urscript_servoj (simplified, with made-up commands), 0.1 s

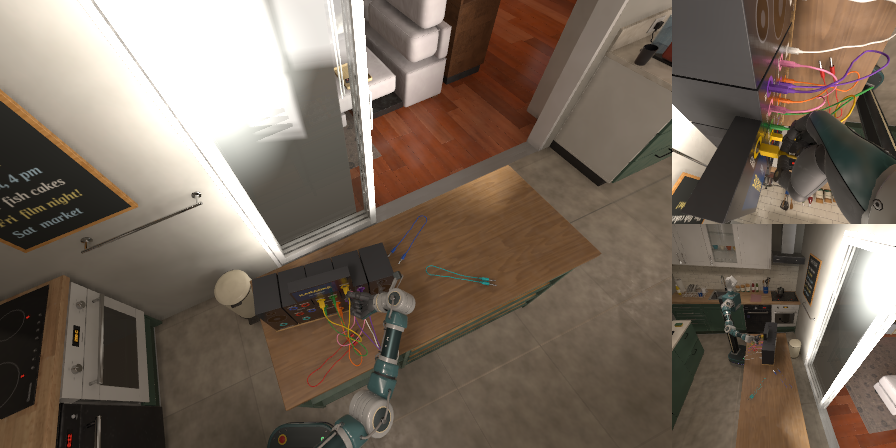R joints 47 49 -15 52 -80 102 -75, 593 -353 1148, 31 95 3, -14 7 -99, 0, tips 17 35 106, 21 51 107, 7 45 63, -10 42 56, -22 42 51. Torso joints 846. Base. Camera 237 -470 2213, 53 11 -84, -2 -99 -14
servoj([0.8245, 0.8575, -0.2687, 0.9155, -1.3884, 1.7871, -1.3104])
rq_move(255)
set_thumb([0.017, 0.035, 0.106])
set_index([0.021, 0.051, 0.107])
set_middle([0.007, 0.045, 0.063])
set_ring([-0.010, 0.042, 0.056])
set_little([-0.022, 0.042, 0.051])
set_torso([0.846])
set_base([0.000, 0.000, 0.0000])

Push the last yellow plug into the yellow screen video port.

servoj([0.8561, 0.8415, -0.2828, 0.8856, -1.4009, 1.7874, -1.3212])
rq_move(254)
set_thumb([0.018, 0.041, 0.103])
set_index([0.021, 0.045, 0.104])
set_middle([0.007, 0.045, 0.064])
set_ring([-0.011, 0.043, 0.056])
set_base([0.000, 0.000, 0.0005])
